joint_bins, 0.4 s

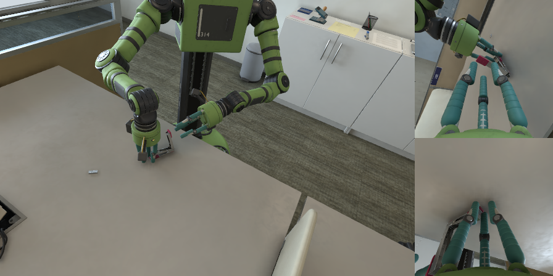R joints 51 41 -44 79 -121 101 2, 532 -300 13, -1 2 -100, 37 -93 -2, 21. L joints 41 14 -66 93 -123 20 -44, 490 -190 90, 34 -92 -21, -85 -20 -49, 31. Torso joints 632. Camera 1090 -323 647, -68 26 -69, 24 96 13

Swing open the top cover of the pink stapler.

128 128 128 128 128 128 128 35 140 113 111 101 154 96 109 76 128
